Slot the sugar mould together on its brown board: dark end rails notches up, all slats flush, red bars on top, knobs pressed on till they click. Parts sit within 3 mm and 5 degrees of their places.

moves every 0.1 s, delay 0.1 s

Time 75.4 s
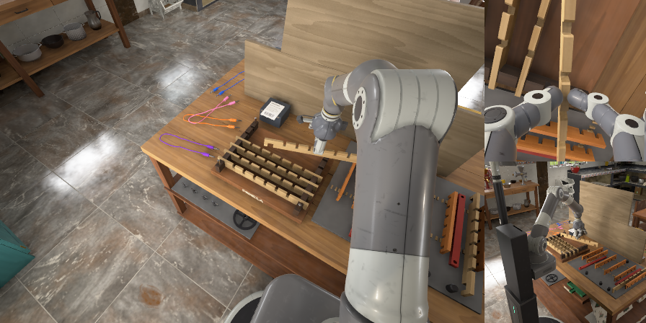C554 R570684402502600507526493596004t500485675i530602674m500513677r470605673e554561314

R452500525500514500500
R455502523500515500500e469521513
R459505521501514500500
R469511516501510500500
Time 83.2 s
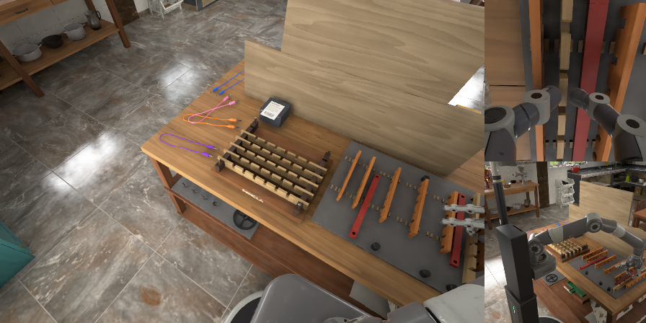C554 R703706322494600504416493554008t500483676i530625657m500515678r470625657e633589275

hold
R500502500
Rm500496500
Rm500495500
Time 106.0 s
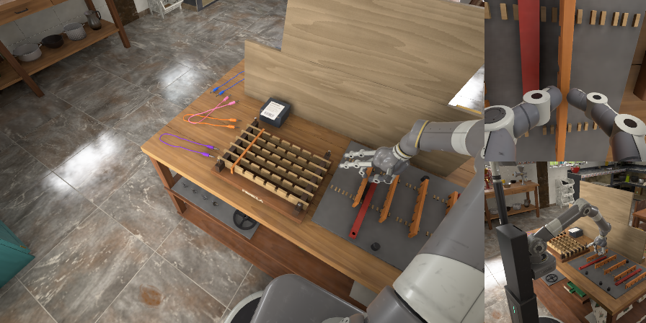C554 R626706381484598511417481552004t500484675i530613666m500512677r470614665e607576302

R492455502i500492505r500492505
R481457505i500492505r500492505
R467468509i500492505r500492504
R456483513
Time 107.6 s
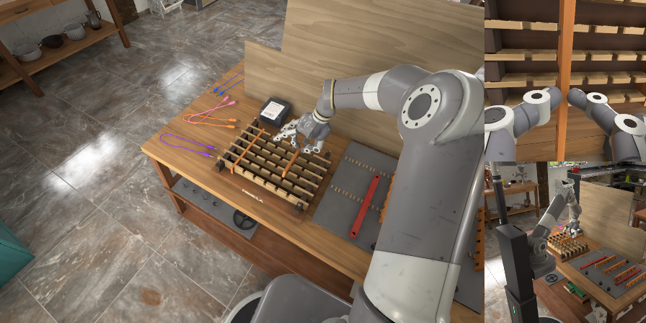C554 R557684400484598510417481553004t500484675i530598675m500512677r470596676e571561311

R449500514
R450499515
R451501514
R454504513
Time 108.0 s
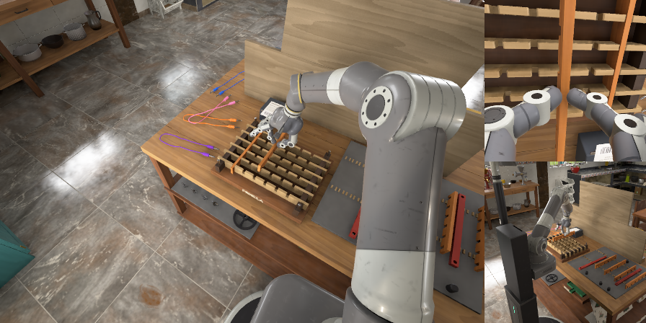C554 R534684407484598510417481553004t500484675i530598675m500512677r470595676e560565317

R465510510
R479518506
R491520503
R497515501
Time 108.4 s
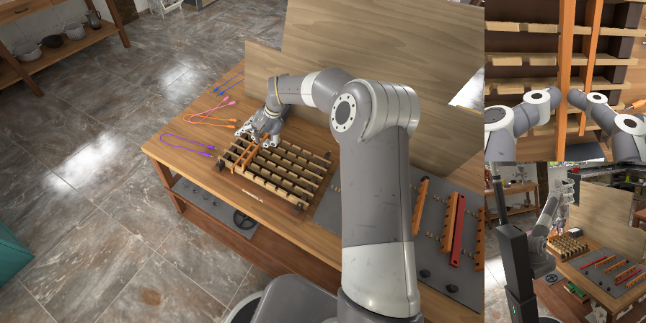C554 R518689411484598510417481553004t500484675i530598675m500512677r470596676e551571322

R500509500
hold
R501500499
hold
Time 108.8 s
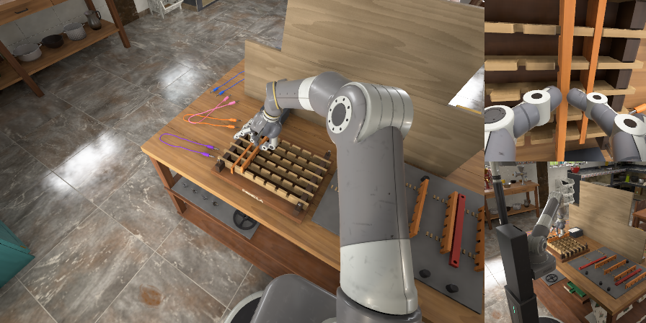C554 R517693411484598510417481552004t500484675i530598675m500512677r470596676e551573323

hold
R500501500499500498500
R500502500498500496500
R499505501
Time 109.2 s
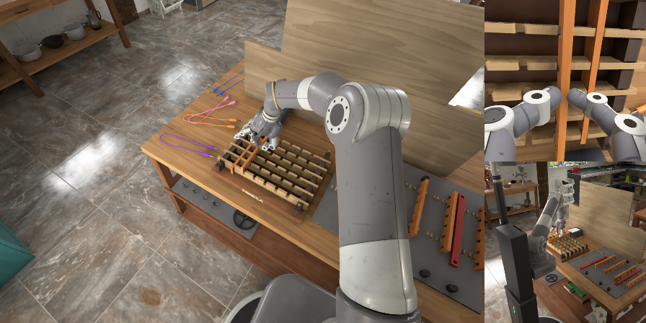C554 R517694411485598510417482553004t500484675i530598675m500512677r470596676e550573323

R499508500499500498500
R501510499
R500509500
R500509500
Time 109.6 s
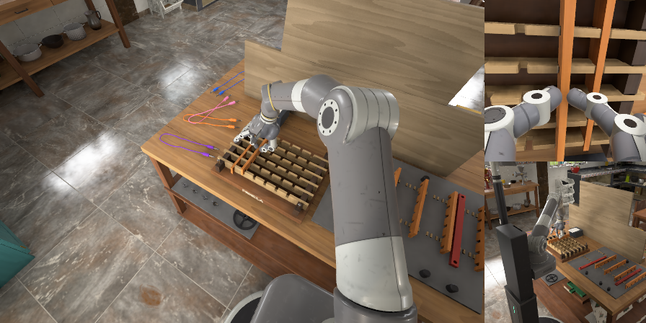C554 R517697411488599508416486553004t500484675i530598675m500512677r470595676e548576325

R500510500
R500510500
R500509500
R500509500
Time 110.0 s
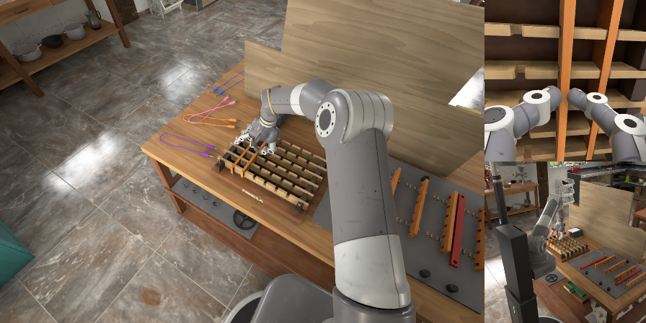C554 R517701411488599508416486553004t500484675i530598675m500512677r470595676e548578326

R500508499
R500505499
hold
hold
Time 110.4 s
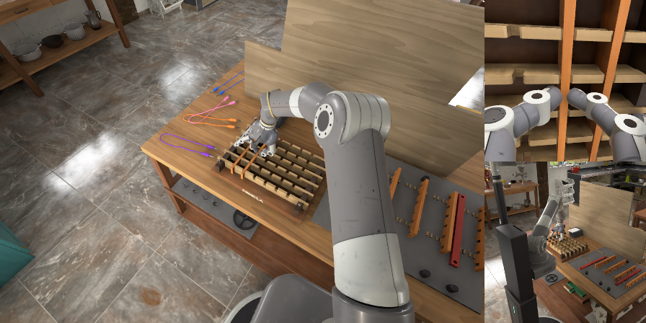C554 R517704411488599508416486553004t500484675i530598675m500512677r470595676e547580327

R500500500t500507497m500490496
R500499500t500499500m500499500
R500498500t500498500m500501500
R500497500t500497500m500502500
R501490500t500497500m500503500
R502480499t500501500m500500499
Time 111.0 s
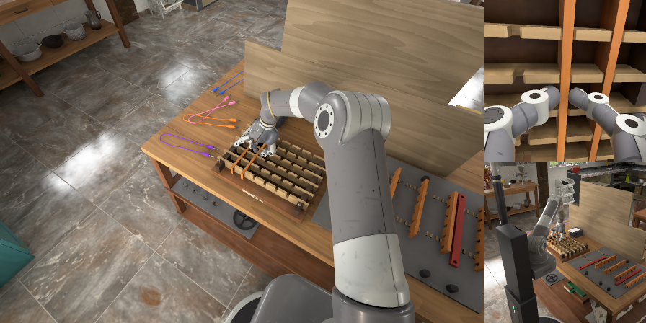C554 R517704411488599508416486553009t500482675i530598675m500514678r470595676e547580327

R508469497t500499500i500510494m500503500r500511494
R517463494i500515491r500517491
R532472489500500501500i500520487r500520487
R545486484i500515489m500502500r500515490
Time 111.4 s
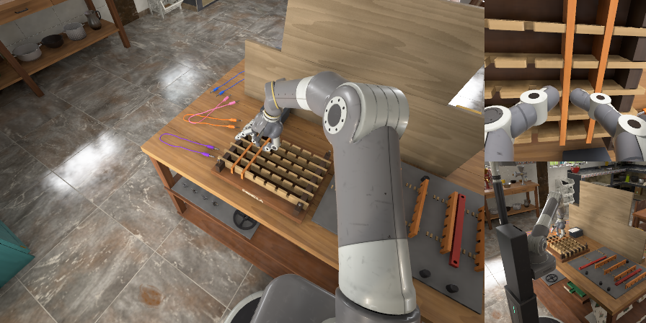C554 R520694410488599509416485553011t500481675i530603673m500516678r470601674e550572322

R551496482i500511491r500510492
R551499482r500508493
R551500482r500506495
R552500482500500501500
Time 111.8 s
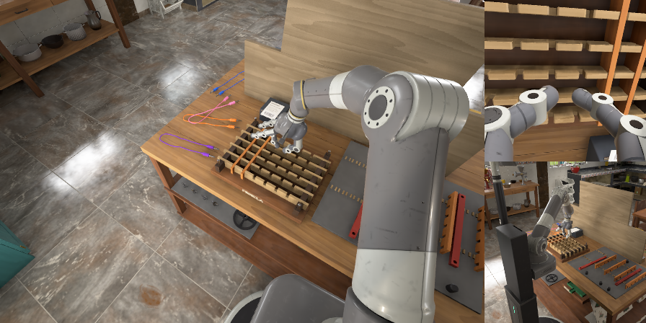C554 R542688403487599509416484553015t500480675i530619662m500518678r470621660e562564316

R552500482i500505496
R552500482
R551500482i500505496
R551500482500501500500i500502498
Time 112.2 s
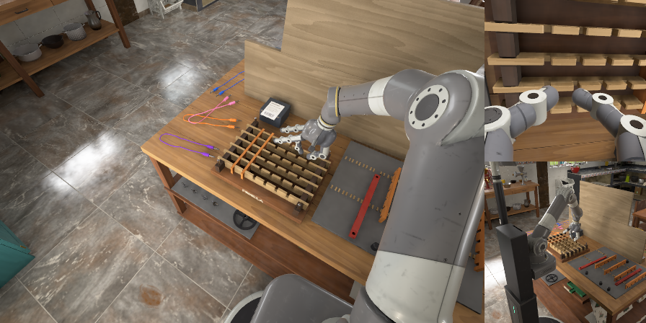C554 R565688395486599509416483552015t500480675i530623659m500518678r470625657e575561310

R551500482
R551500482500500501500i500501499
R551500482i500503497
R552500482i500503497
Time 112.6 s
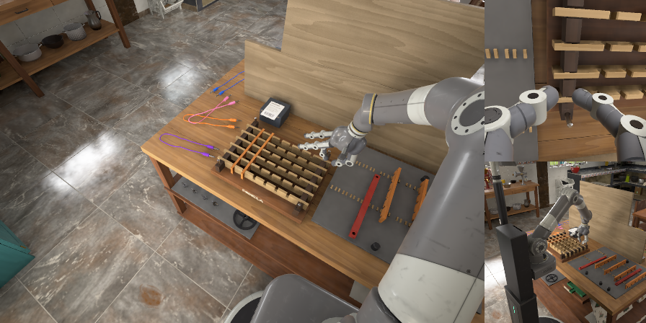C554 R585688388486599510417483553015t500480675i530622659m500518678r470625657e586560303

R551500482
R551500483i500503497
R552500482
R552500482
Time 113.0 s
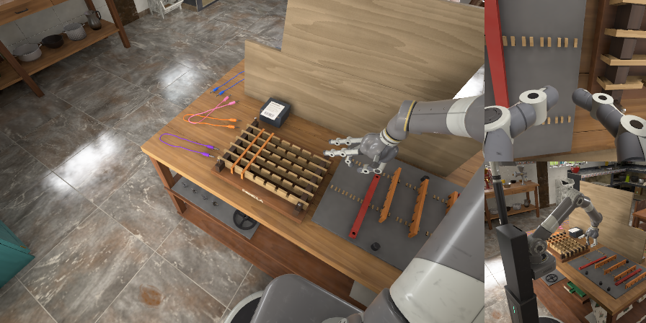C554 R610688380485598510417482553015t500480675i530622659m500518678r470625657e597561298

R551500482500500501500
R550501482e520510491
R550506482
R546513484501500500500
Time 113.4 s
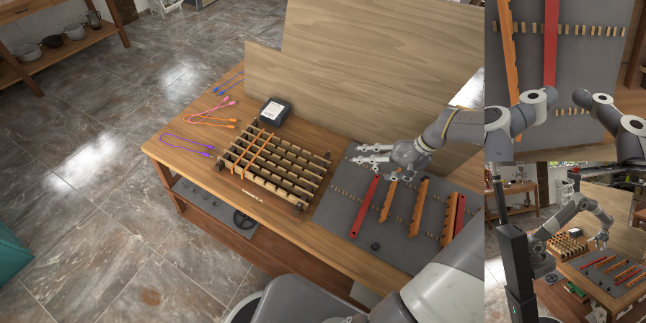C554 R633688372484598510417481553015t500480675i530622659m500518678r470625657e606565293

R533524489
R518531494
R506525498
R501514500
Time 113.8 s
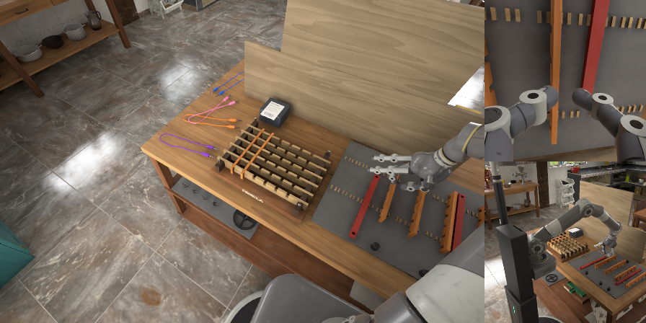C554 R648698367483598510417480552015t500480675i530622659m500518678r470625657e615574292

R500505500
hold
hold
R499508500
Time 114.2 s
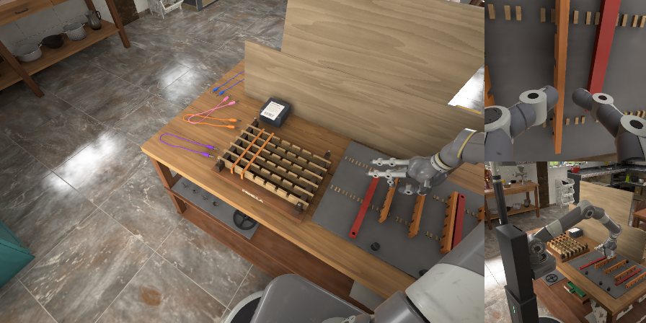C554 R649702367484598511417481552015t500480675i530622659m500518678r470625657e616576293

R500515500
R500515500
R500510500
R500507500
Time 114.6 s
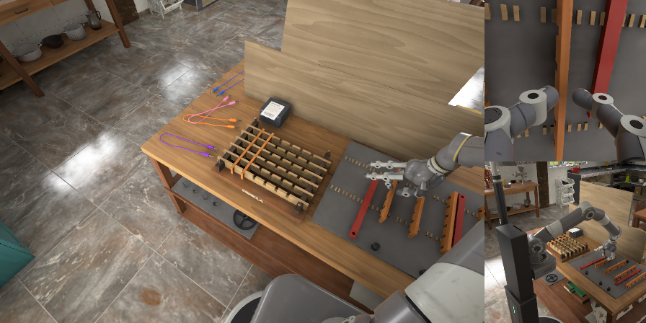C554 R648706367484598510417481552015t500480675i530622659m500518678r470625657e617579293

R500507500
hold
R500501500
Rt500503500i500503498m500496500
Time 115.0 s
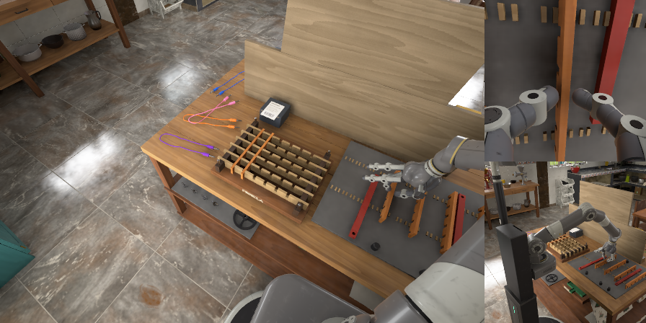C554 R648709367484598510417481552015t500480675i530622659m500518678r470625657e618580294

Rt500504500
Rm500496500
Rt500504500m500496500
Rt500499500m500499500
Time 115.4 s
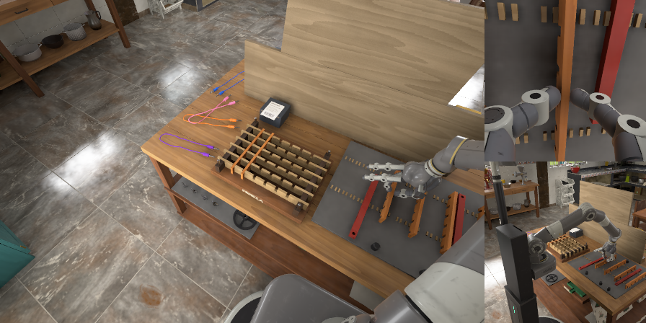C554 R649709367484598511417481552009t500483675i530624657m500515678r470625657e618580294

Rt500504498i500498502m500492497r500499501
Rt500509496i500493506m500484493r500495504
Rt500514494i500493506m500480490r500491508
R500498500i500492506
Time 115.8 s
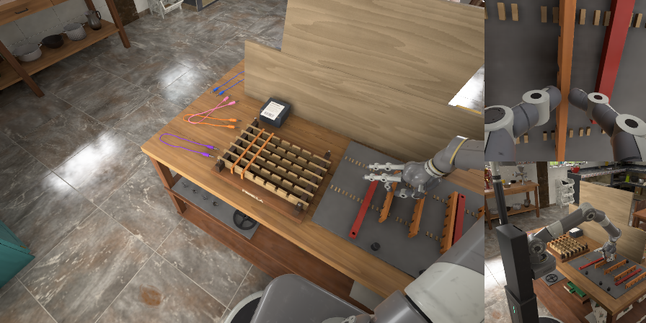C554 R649709367484598511417481552006t500484675i530622659m500512677r470623659e618580294

R500491500i500492506r500492506
R500480500i500492506r500492506
R499467500i500492505r500492506
R497457500i500492505m500482492r500492505
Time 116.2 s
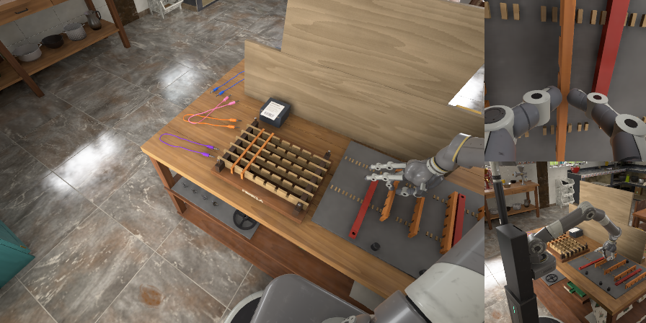C554 R649705367484598511417481552004t500484675i530613667m500512677r470613667e617578293

R486455504499501500500i500492505r500496502
R474460508i500492505
R461475513i500492504r500496502
R453490516i500495502r500494503
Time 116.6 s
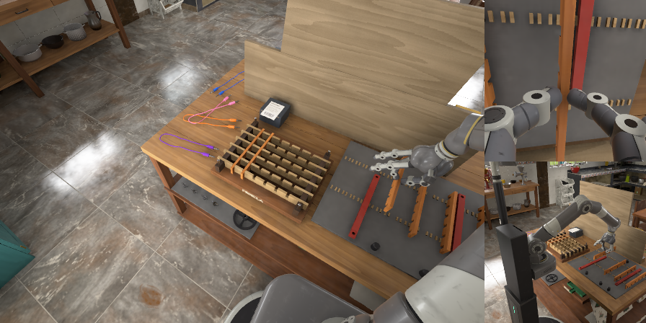C554 R643687369484598511417481553004t500484675i530603673m500512677r470606671e610566290

R449498517i500497501r500493504
R449500517i500496501r500495503
R449500516r500496502
R449500516
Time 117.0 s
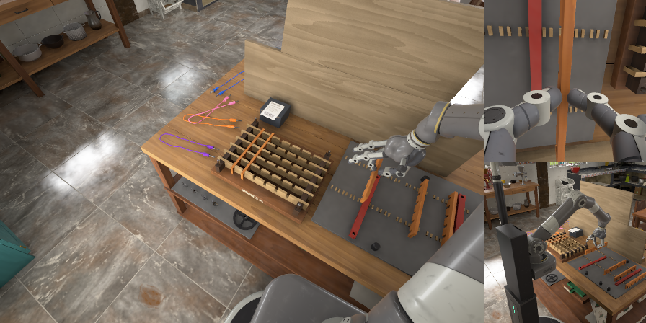C554 R621684376484598510417481553004t500484675i530596675m500512677r470599675e600560293

R449500516
R449500516
R450499517r500498500
R450499517
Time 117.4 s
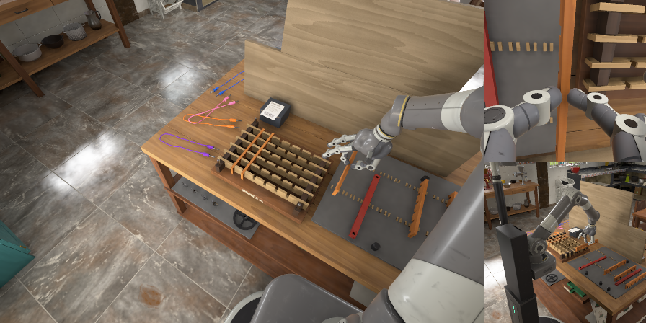C554 R598684382484598510417481553004t500484675i530594676m500512677r470597676e591558298

R449500516
R449500516
R449500516
R449499517
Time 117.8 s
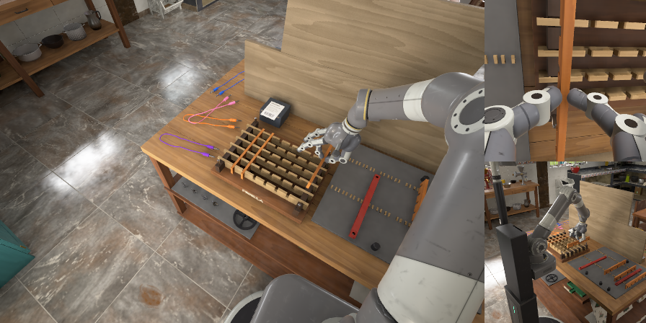C554 R576684390484598510417482553004t500484675i530594676m500512677r470595676e581557304

R449499517e473503513
R449500516
R449500516
R450500516
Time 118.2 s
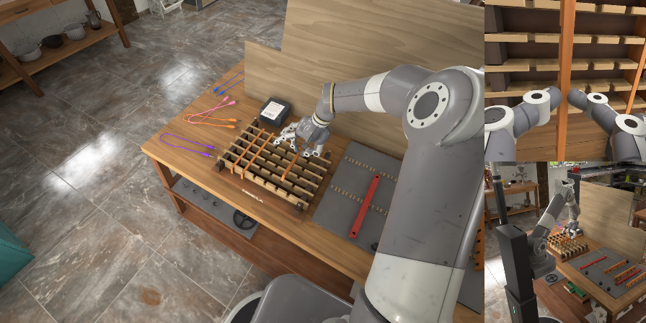C554 R553684397484598510417482553004t500484675i530594676m500512677r470595676e570559310

R453502515
R458506514
R472515509
R486520505
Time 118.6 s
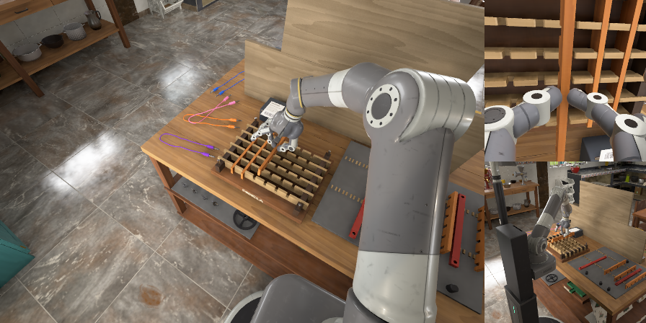C554 R532686403484598510417482553004t500484675i530594676m500512677r470595676e559563316

R495518502
R499512500
R500506499
hold
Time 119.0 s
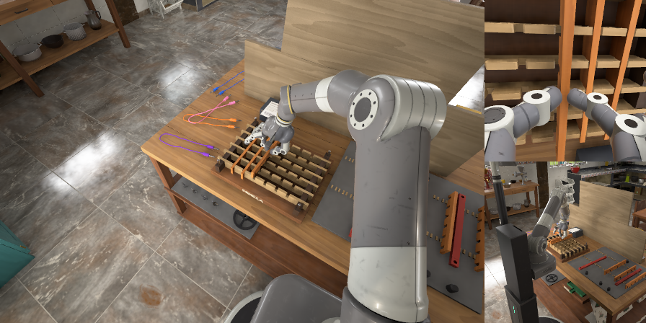C554 R528693405484598510417482553004t500484675i530594676m500512677r470595676e557568319

hold
hold
R500502500500499499500
R501506500499499497500
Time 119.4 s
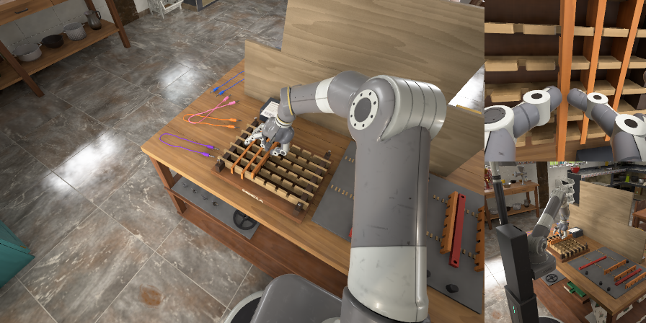C554 R528694405484598510417481553004t500484675i530594676m500512677r470595676e557568319

R500509500
R500511500
R501511500
R501510500
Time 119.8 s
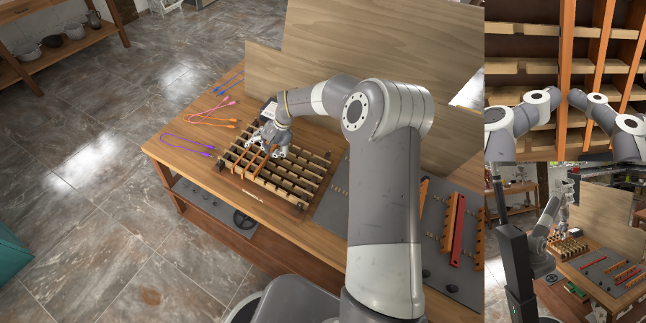C554 R528698405487599509416484553004t500484675i530594676m500512677r470595676e556570321

R500511500
R500511500
R500511500
R500509500
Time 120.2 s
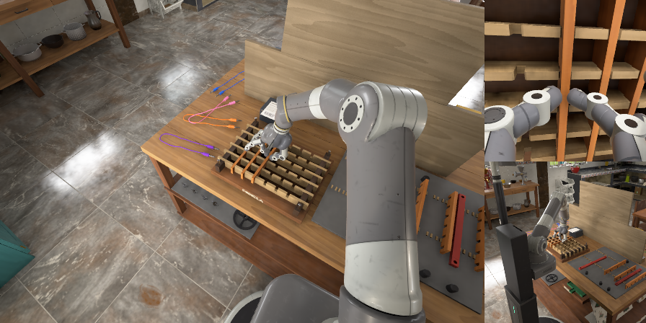C554 R528703405487599509417484553004t500484675i530594676m500512677r470595676e556573323

R500506499
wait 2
Rt500507497m500491496
R500500500t500499500m500499500
R500499500t500498500m500501500
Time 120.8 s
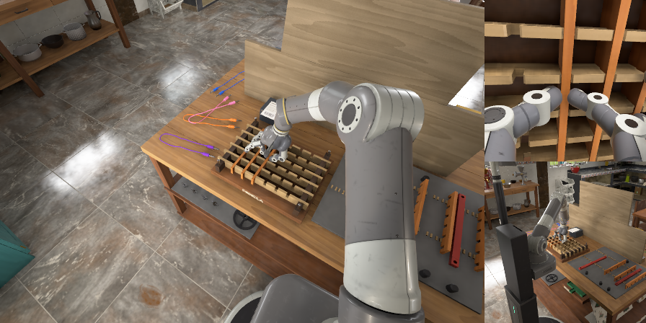C554 R528705405487599509417484553005t500484675i530594676m500513677r470595676e556574324

R500497500t500497500m500502500
R500490499t500497500m500502500
R501480499t500501500i500502499m500501500r500502499
R508468497t500500501i500512495m500502500r500511495
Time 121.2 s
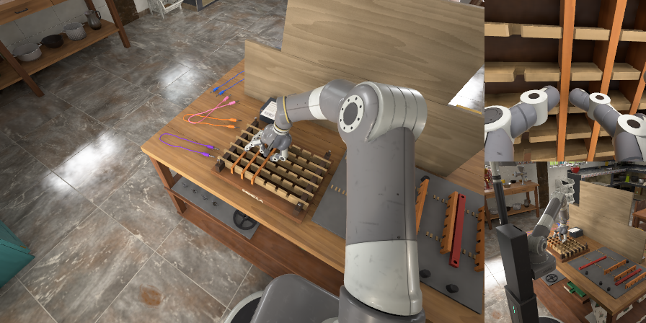C554 R528703404487599509417484553010t500481675i530594676m500515677r470595676e556573323

R517462494t500499500i500520489m500502500r500516491
R532471488t500498500m500502500r500517490
R544486483i500516489r500516489
R550496482i500512491m500501501r500512492
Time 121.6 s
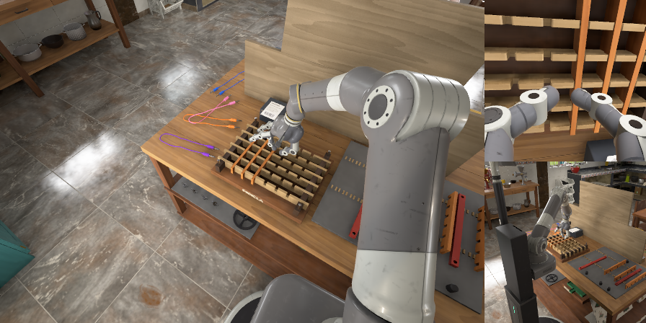C554 R536689402487599510416484553013t500481675i530611667m500517677r470609668e560564316

R552499482i500509493r500509493
R552500480i500505496r500506495
R552500480500500501500
R552500481i500501499
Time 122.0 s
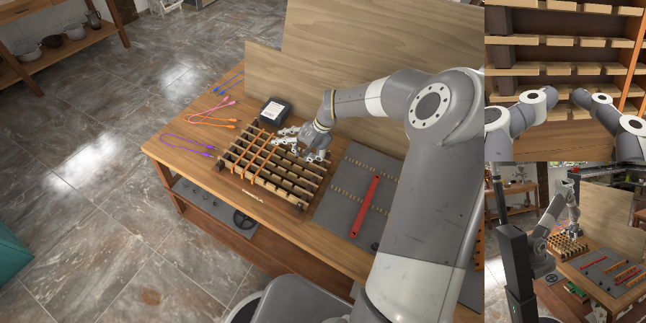C554 R561688393486599510417483552015t500480675i530624658m500518678r470623658e572559309

R552500481
R551500481
R551500481i500501499
R551500481
